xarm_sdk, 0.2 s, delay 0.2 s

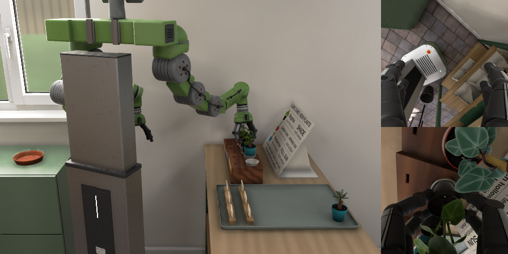R 607 -334 109, -16 -18 -97, 71 -71 2, 35, tips 19 -25 146, 18 26 146, -18 28 147, -18 -27 146. L 340 150 117, 0 0 -100, 87 -49 0, 126, tips 18 74 147, 18 -74 147, -18 -74 147, -18 74 147. Base. Camera -1218 -906 797, 86 41 -31, 43 -90 -1
right.set_servo_cartesian([606.9, -333.9, 109.1, 179.1, 14.3, 44.7])
right.set_gripper_position(236)
right.move_thumb(18.5, -25.3, 145.8)
right.move_index(18.4, 25.6, 145.7)
right.move_middle(-18.4, 27.7, 146.5)
right.move_ring(-18.4, -27.3, 146.1)
left.set_servo_cartesian([340.0, 149.8, 117.2, 179.9, 0.0, 60.7])
left.set_gripper_position(850)
left.move_thumb(18.4, 74.0, 146.6)
left.move_index(18.4, -74.0, 146.6)
left.move_middle(-18.4, -74.1, 146.5)
left.move_ring(-18.4, 74.1, 146.5)
base.move(0.0, 0.0, 0.0)

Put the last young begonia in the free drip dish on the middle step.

right.set_servo_cartesian([606.3, -333.4, 108.1, 179.1, 14.2, 44.7])
right.set_gripper_position(267)
right.move_thumb(18.7, -27.5, 145.8)
right.move_index(18.4, 27.4, 145.9)
right.move_middle(-18.4, 29.4, 146.5)
right.move_ring(-18.4, -30.0, 146.0)
left.set_servo_cartesian([340.0, 149.6, 117.2, 180.0, 0.1, 60.7])
base.move(-0.2, 0.0, 0.0)
